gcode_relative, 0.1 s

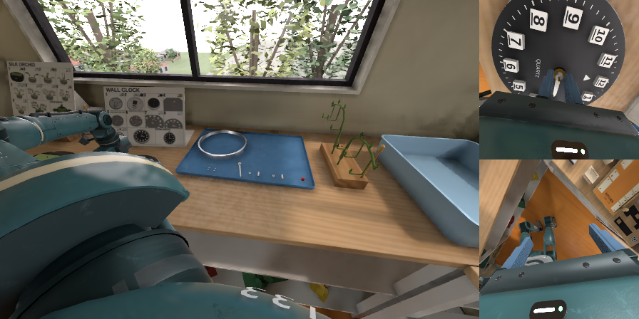R 349 -312 404, 0 0 -100, 0 -100 0, 110. L 118 742 53, 1 0 -100, 84 54 1, 22. Base. Head 45 38. Camera 90 61 490, 56 56 -62, 71 -71 0

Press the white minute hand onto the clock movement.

T2 G91 G1 X0.0 Y0.0 Z0.0 A0.0 B0.0 C0.0 S27.7
